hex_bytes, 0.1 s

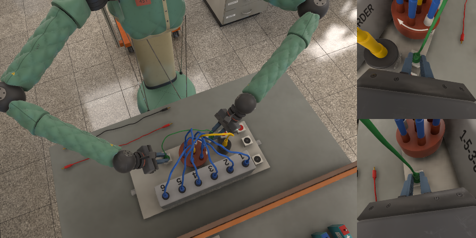R -122 1030 296, 66 70 26, 36 1 -93, 17. L 102 1032 401, -60 70 -38, -54 0 84, 20. Base. Camera 1952, -5 90 43, 100 6 0

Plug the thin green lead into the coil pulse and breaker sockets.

8017FA807800800800C537FD8037FC800800800CF5800800800
